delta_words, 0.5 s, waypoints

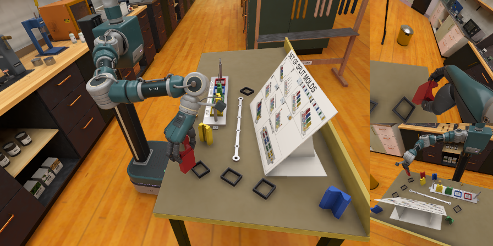R -73 504 474, 0 100 0, -70 0 -71, 49, tips 15 14 125, 24 78 125, 6 78 125, -10 42 56, -22 42 51. Base. Camera 1481, -9 62 78, 99 14 0

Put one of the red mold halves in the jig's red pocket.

R right 44 up 79 away 171 ccw 9 close 15t501523496i499489498m500489497r500500500l500500500 B500500500
